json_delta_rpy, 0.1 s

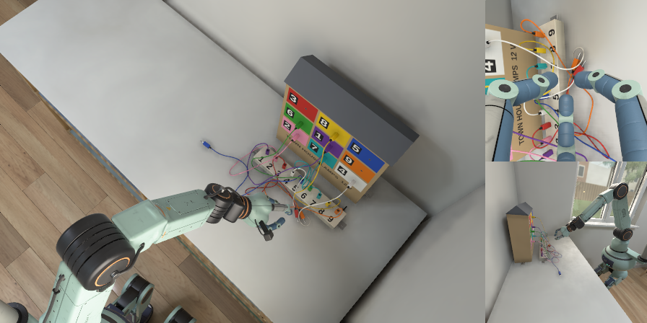R 528 -223 112, 50 -54 -68, -40 55 -73, 22, tips 0 -19 147, 17 9 146, -17 10 147. Base. Camera 191 -310 1284, 32 21 -92, 58 -81 1

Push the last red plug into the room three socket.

{"arm": {"position": {"x": 8.2, "y": 0.6, "z": -14.1}, "rotation": {"roll": -1.1, "pitch": 0.2, "yaw": -2.0}, "grip": 0.15}}
